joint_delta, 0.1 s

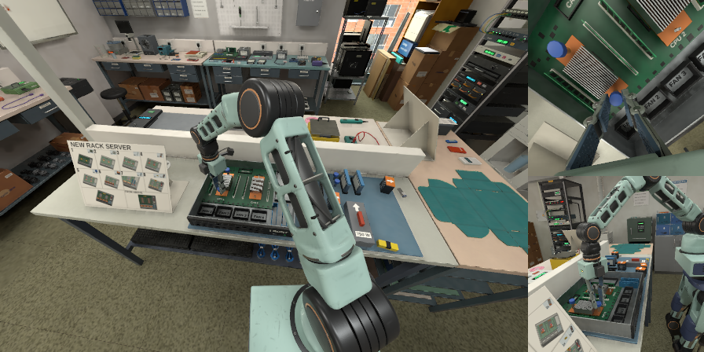R joints -22 48 19 83 -18 52 87, 507 325 83, 0 0 -100, -65 -76 0, 24. Torso joints 440. Base. Head -1 47. Camera -1 134 696, 68 -1 -73, -2 -100 0

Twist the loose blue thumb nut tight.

R462492440501556490743488 B500500500
